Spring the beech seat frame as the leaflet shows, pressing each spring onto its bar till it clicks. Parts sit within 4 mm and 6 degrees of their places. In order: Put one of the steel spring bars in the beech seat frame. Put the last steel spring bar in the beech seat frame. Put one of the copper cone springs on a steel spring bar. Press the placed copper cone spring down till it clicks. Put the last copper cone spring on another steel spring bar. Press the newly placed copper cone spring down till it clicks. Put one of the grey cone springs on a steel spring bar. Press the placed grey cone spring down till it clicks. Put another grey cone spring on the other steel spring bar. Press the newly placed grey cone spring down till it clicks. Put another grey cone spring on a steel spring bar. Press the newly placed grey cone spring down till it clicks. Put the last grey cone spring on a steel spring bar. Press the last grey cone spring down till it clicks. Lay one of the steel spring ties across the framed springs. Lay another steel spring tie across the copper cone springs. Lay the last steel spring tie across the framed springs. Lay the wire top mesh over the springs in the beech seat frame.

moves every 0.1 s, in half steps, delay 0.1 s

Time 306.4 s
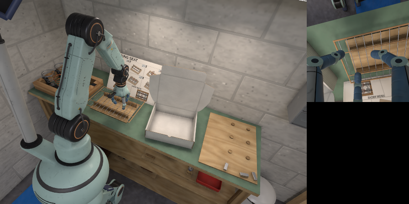C542 R468697464499600501464499593065t500459646i535520646m465520646e446565417

R595506450498522500500
R597504448498524498500
R595504448498524498500
R595506448498522498500
R597506448498522498500
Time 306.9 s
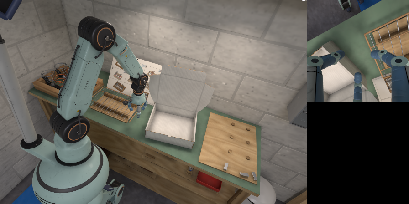C542 R494699450499600501486499599065t500459646i535520646m465520646e457567413

R597506448498522498500
R595504448498524498500
R595506450500524498500
R597506448500524500500
R597504448498522500500
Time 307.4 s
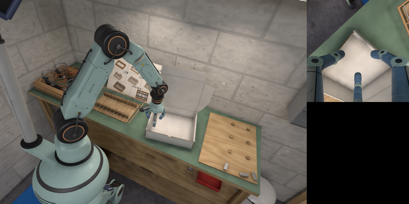C542 R521700436499600501507499600065t500459646i535520646m465520646e471571410

R595504448498522498500
R595506448498524498500
R595506448498524498500
R597506448500522498500
R597506448500522498500
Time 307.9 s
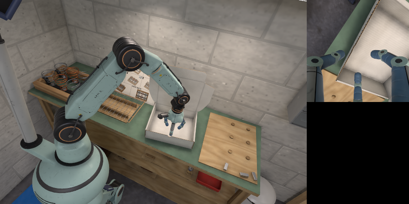C542 R550701420499600500531500595065t500459646i535520646m465520646e489582403

R595506448498524498500
R591504450498522498500
R589504451500522498500
R573504461500518498500
R553504472500512500500
